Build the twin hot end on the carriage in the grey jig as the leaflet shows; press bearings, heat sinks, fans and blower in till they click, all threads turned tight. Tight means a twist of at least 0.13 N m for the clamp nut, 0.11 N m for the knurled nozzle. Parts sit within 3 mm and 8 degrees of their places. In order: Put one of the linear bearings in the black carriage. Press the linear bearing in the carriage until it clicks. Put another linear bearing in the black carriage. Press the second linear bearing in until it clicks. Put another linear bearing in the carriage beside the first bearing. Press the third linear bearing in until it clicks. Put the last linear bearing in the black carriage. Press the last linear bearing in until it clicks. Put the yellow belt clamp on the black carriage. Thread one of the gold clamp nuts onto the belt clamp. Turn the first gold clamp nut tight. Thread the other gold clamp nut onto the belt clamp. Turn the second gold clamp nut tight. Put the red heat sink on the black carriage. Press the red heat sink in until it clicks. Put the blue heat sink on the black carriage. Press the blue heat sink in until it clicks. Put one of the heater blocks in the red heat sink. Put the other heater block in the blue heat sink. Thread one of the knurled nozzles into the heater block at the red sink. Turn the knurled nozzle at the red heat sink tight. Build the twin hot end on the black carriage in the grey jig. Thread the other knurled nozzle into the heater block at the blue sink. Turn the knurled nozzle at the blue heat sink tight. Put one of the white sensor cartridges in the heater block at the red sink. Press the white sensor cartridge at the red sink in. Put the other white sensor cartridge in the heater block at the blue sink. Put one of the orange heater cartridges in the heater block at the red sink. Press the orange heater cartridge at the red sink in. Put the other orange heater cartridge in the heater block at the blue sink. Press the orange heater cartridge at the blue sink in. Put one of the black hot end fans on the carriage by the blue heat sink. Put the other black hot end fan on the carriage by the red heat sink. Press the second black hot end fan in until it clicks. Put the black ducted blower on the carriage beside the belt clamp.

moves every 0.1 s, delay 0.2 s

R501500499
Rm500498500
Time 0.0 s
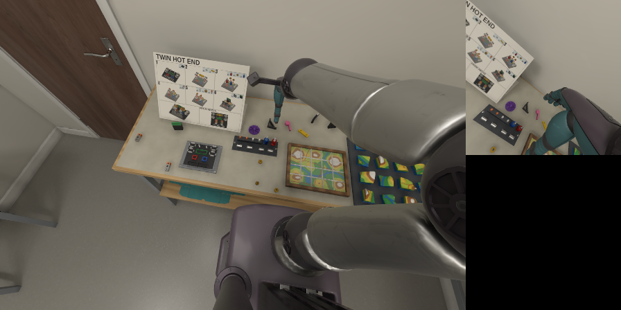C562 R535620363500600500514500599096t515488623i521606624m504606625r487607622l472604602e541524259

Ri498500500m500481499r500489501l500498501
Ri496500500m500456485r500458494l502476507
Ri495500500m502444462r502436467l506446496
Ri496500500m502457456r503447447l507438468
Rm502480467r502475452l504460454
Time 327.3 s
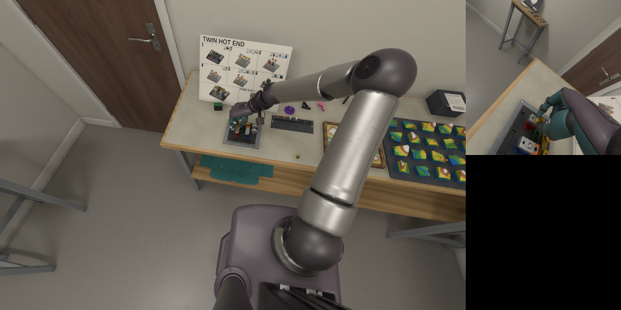C562 R506677379497600501402497518000t507536624i522556625m506545574r491540566l479540559e572565325

R501499499
Rt504499500i499502500
Rt502496500i499505500
Rt500496500
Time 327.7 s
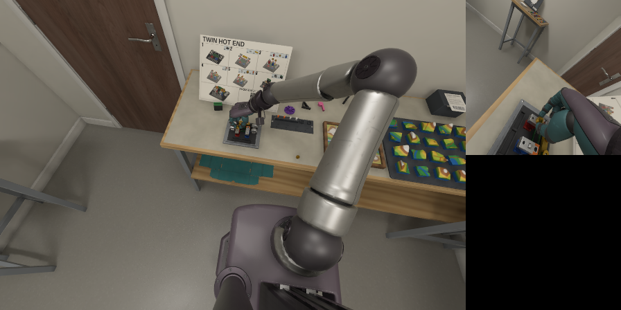C562 R506677379497600501402497518004t514533624i516559625m506545574r491540566l479540559e572565325

Rt496497500i504503500
Rt490501500i509499500
Rt487505500i512496500
Rt490507500i509494500
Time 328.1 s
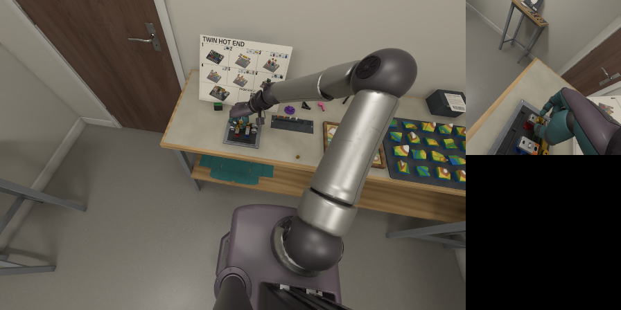C562 R506677379497600501402497518009t516530624i516563625m506545574r491540566l479540559e572565325

Rt496507500i503493500
Rt503508500i498492499
Rt506508499i495492498
Rt507505500i496495499
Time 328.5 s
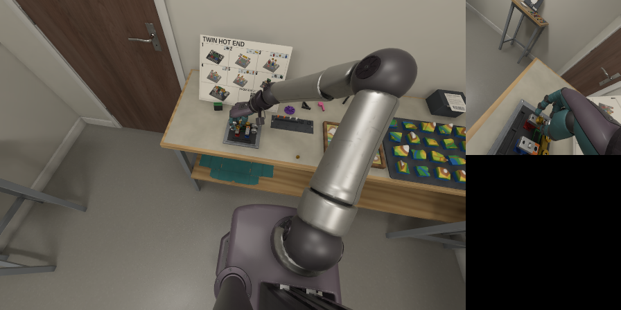C562 R506677379497600501402497518002t503535624i528558625m506545574r491540566l479540559e572565325

hold
Rt506503499i497496498
Rt507503499i496497498
Rt509503499i496497498
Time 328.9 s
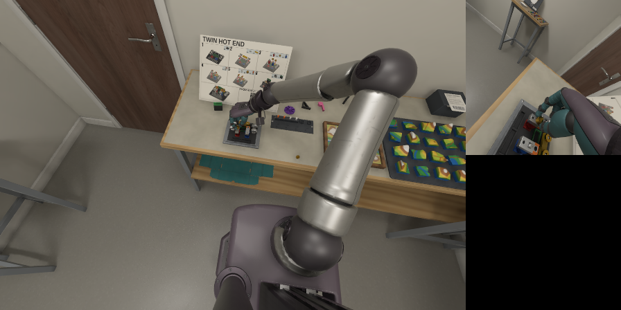C562 R506677379497600501402497518000t505538625i525555626m506545574r491540566l479540559e572565325

Ri495497498
Rt510505498i496496498
Ri496495498
Rt508507498
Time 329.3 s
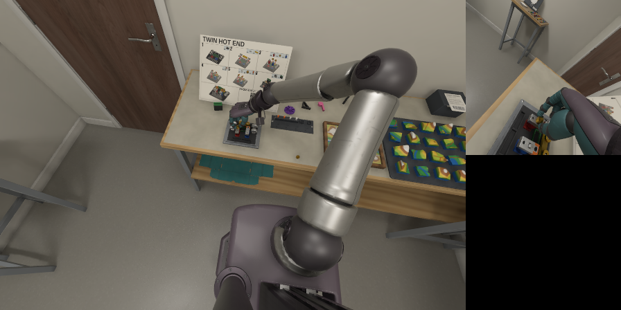C562 R506677379497600501402497518001t508535625i521557625m506545574r491540566l479540559e572565325

Rt504499500i498501500
Rt503497500i499504500
Rt502495500i499505500
Rt498497500i502504500
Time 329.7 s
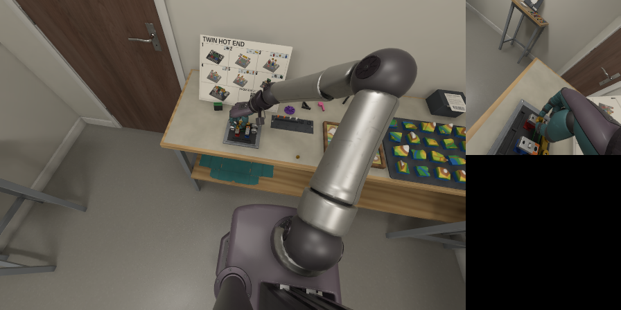C562 R506677379497600501402497518004t515533625i516559625m506545574r491540566l479540559e572565325

Rt492499500i507501500
Rt487504500i511497500
Rt488506500i511494500
Rt494507500i506493500
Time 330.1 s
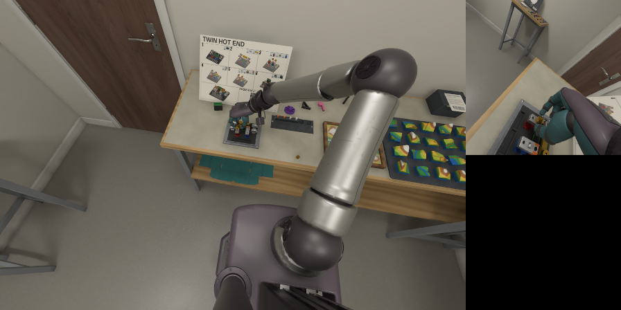C562 R506677379497600501402497518011t513529625i518564625m506545574r491540566l479540559e572565325

Rt501508499i500492499
Rt506508499i496492498
Rt506508499i495492498
Rt506504500i496496499
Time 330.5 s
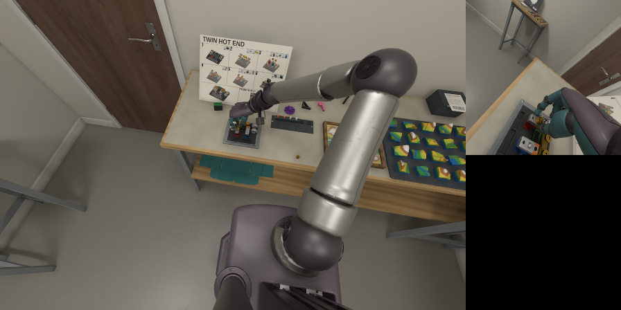C562 R506677379497600501402497518000t503536625i528557625m506545574r491540566l479540559e572565325

Rt506503500
Rt507503499i497497498
Rt508503498i496497498
Rt509504498i496497498
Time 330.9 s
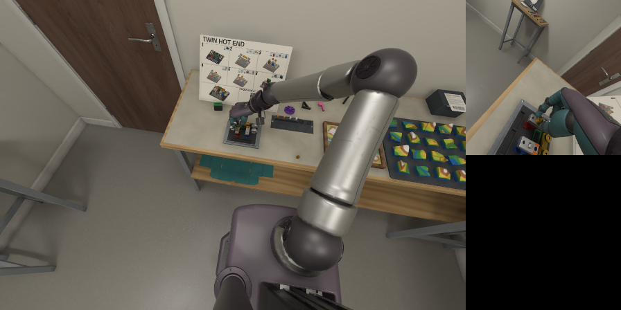C562 R506677379497600501402497518000t505538625i524555625m506545574r491540566l479540559e572565325

Rt509504498i495496498
Rt509505498i496495498
Rt508506498
hold
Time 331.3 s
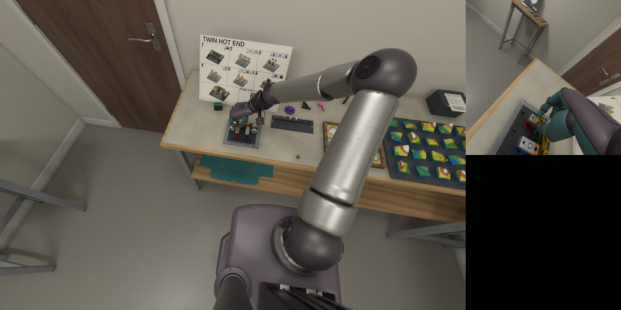C562 R506677379497600501402497518002t510534624i520558625m506545574r491540566l479540559e572565325

Rt503498500i499503500
Rt502496500i498505500
Rt500496500i500505500
Rt495498500i505502500
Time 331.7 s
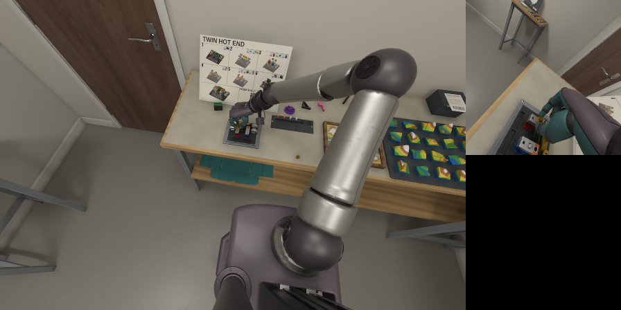C562 R506677379497600501402497518005t515533624i516559625m506545574r491540566l479540559e572565325

Rt489502500i510499500
Rt487505500i512495500
Rt491507500i508494500
Rt498507500i502493499
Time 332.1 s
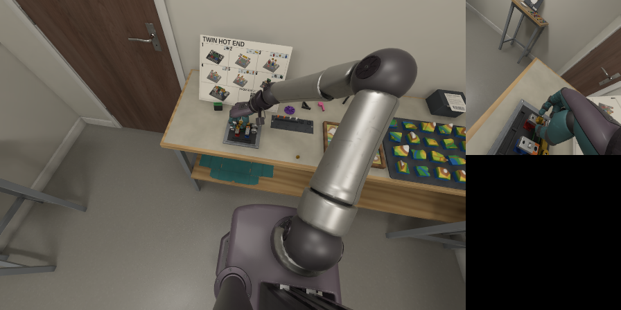C562 R506677379497600501402497518010t513529624i518563625m506545574r491540566l479540559e572565325

Rt504508500i497492499
Rt507508499i495492498
Rt507504500i497495499
Ri497496499
